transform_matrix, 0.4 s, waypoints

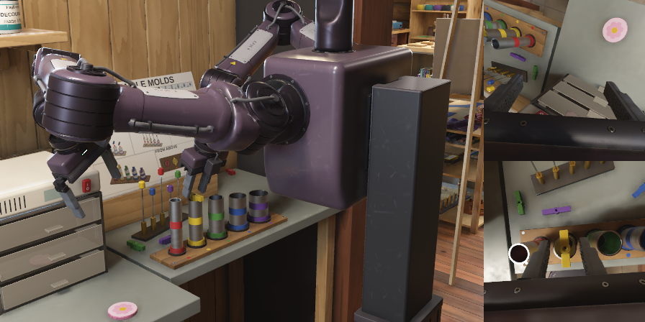R 435 -7 157, 39 -3 -92, -11 -99 -1, 40. L 424 289 239, 2 -41 -91, -13 90 -41, 110. Base. Camera -532 1008 654, 60 -75 -29, -78 -63 -1
right matrix: 0.914 -0.106 0.391 0.435 -0.101 -0.994 -0.034 -0.007 0.392 -0.008 -0.920 0.157; gripper: 0.040
left matrix: -0.992 -0.127 0.019 0.424 -0.123 0.902 -0.414 0.289 0.035 -0.413 -0.910 0.239; gripper: 0.110
base: 0.000 0.000 0.000

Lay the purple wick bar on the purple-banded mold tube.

right matrix: 0.979 -0.075 0.192 0.476 -0.074 -0.997 -0.010 -0.002 0.192 -0.004 -0.981 0.180; gripper: 0.088
left matrix: -0.992 -0.127 0.019 0.424 -0.123 0.902 -0.413 0.289 0.035 -0.412 -0.910 0.239
